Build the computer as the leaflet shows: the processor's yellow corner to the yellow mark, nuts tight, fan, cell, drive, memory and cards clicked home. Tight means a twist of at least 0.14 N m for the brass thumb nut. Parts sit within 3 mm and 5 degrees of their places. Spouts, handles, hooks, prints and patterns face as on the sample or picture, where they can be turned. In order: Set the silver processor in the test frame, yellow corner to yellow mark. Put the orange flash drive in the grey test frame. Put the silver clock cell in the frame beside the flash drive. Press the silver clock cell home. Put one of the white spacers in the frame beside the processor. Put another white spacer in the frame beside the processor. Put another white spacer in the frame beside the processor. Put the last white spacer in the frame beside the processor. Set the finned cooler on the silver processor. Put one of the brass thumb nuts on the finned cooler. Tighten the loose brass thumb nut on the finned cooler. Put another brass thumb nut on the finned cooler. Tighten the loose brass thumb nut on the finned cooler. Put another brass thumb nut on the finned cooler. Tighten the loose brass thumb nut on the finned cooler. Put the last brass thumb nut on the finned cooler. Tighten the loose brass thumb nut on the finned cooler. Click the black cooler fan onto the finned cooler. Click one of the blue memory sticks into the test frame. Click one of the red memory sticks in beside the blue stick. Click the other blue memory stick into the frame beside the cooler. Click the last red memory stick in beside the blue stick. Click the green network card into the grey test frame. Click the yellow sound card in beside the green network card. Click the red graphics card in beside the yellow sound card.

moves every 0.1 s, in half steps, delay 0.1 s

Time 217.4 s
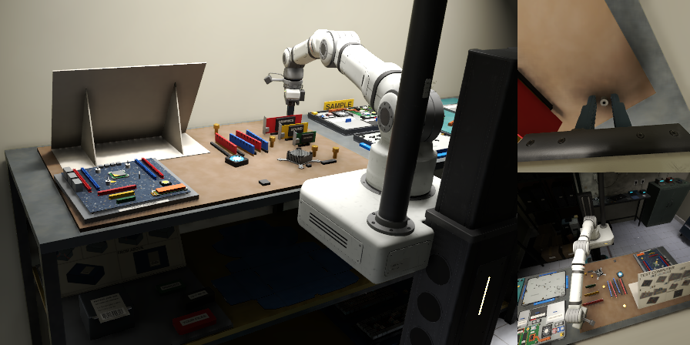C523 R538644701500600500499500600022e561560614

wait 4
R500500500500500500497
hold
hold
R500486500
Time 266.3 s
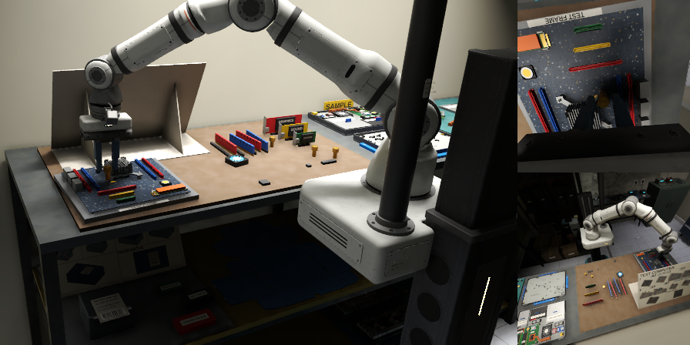C523 R417629541498600498418497442026e501527531

R500500500501422501500
R500500500501454501500
hold
R501498499500496500500
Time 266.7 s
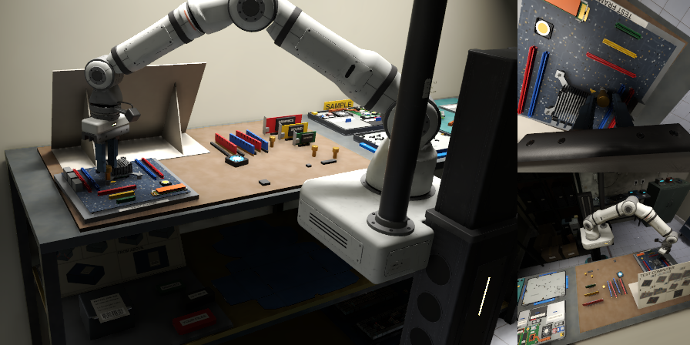C523 R417629541498600498456497410026e501527531

R500500500
R500500500500500500487
hold
hold
hold
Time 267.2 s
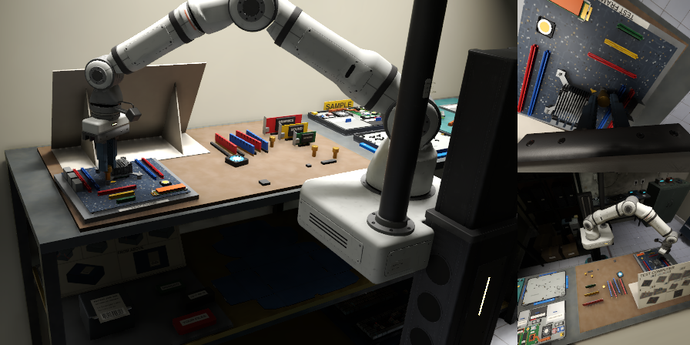C523 R417629541498600498456497410019e501527531

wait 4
R500500497500522500500
R500500497499550499500
R500500497497576497500
R500500497496594499500
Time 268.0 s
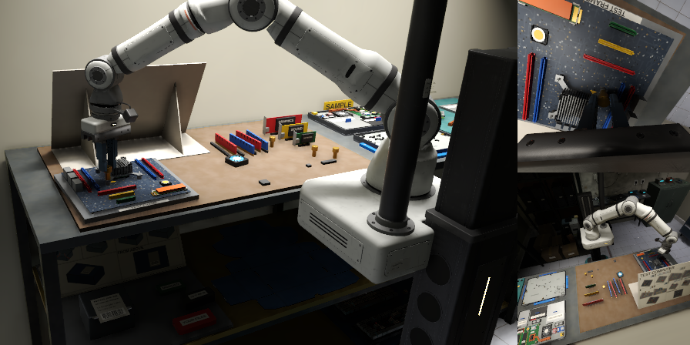C523 R417629541498600498442497419018e501527531

R500500497497604500500
R500500497496606499500
R500500497496606499500
R500500497496606499500
